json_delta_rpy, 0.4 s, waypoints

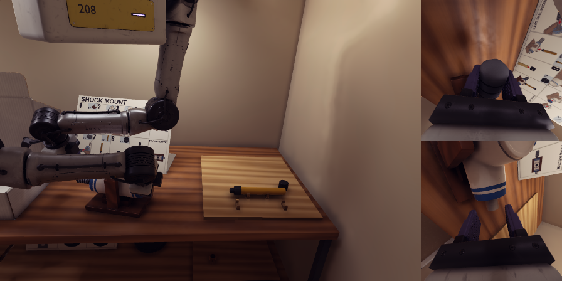R 117 38 113, -48 45 -75, -40 65 64, 50. L -155 -68 120, -21 33 -92, -45 80 39, 42. Base. Camera 658 -336 539, -58 71 -39, 76 65 6

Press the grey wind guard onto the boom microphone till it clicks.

{"right": {"position": {"x": 0.4, "y": 0.3, "z": 0.1}, "rotation": {"roll": 0.0, "pitch": -0.1, "yaw": 0.0}}, "left": {"position": {"x": -3.9, "y": -27.9, "z": -41.8}, "rotation": {"roll": -2.0, "pitch": -2.5, "yaw": 2.2}, "grip": 0.34}, "base": {"forward": 0.0, "left": 0.1, "turn_left": 0.0}}
